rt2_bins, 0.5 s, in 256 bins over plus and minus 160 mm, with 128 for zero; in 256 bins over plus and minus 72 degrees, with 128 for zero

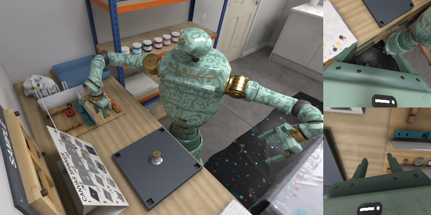R 383 -419 140, 0 0 -100, -21 -98 0, 56. L 361 411 274, 15 -54 -83, -96 -27 1, 110. Base. Camera 977 171 934, -68 -26 -68, -39 92 4

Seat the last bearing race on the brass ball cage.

0 80 49 112 128 129 114 126 128 128 128 128 128 128 0 128 128 128
